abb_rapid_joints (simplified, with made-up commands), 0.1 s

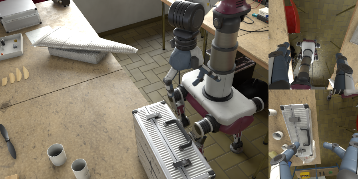R joints 120 4 -63 78 -124 71 23, 500 -569 421, 5 0 -100, 5 100 0, 65, tips 0 -49 145, 23 103 129, 0 33 134, -23 103 129. L joints 113 4 87 84 113 91 -11, 454 -73 487, 0 0 -100, 0 -100 0, 126, tips 0 76 145, 23 -74 147, 0 -74 147, -23 -74 147. Torso joints 338. Camera 1023 -926 948, -72 26 -64, 40 91 -9
T_ROB_R: MoveAbsJ [120.2,3.9,-63.5,77.7,-124.3,71.5,23.4], v10, fine, tool0;
T_ROB_R: g_MoveTo 64.9;
T_ROB_R: Set_thumb [0.0,-49.3,145.0];
T_ROB_R: Set_index [23.0,102.7,129.2];
T_ROB_R: Set_middle [0.0,33.2,134.0];
T_ROB_R: Set_ring [-23.0,102.7,129.2];
T_ROB_L: MoveAbsJ [112.7,3.7,86.9,83.6,112.6,90.9,-10.5], v10, fine, tool0;
T_ROB_L: g_MoveTo 126.1;
T_ROB_L: Set_thumb [0.0,75.8,144.9];
T_ROB_L: Set_index [23.0,-74.1,146.5];
T_ROB_L: Set_middle [0.0,-74.1,146.5];
T_ROB_L: Set_ring [-23.0,-74.1,146.5];
Set_torso [338.1];

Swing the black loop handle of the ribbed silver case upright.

T_ROB_R: MoveAbsJ [115.1,7.7,-61.5,71.1,-121.7,69.4,25.6], v300, fine, tool0;
T_ROB_R: g_MoveTo 54.7;
T_ROB_R: Set_thumb [0.0,-39.3,137.0];
T_ROB_R: Set_index [23.0,103.0,129.1];
T_ROB_R: Set_middle [0.0,31.2,131.0];
T_ROB_R: Set_ring [-23.0,103.0,129.1];
T_ROB_L: MoveAbsJ [112.7,3.7,86.9,83.5,112.6,91.0,-10.6], v10, fine, tool0;
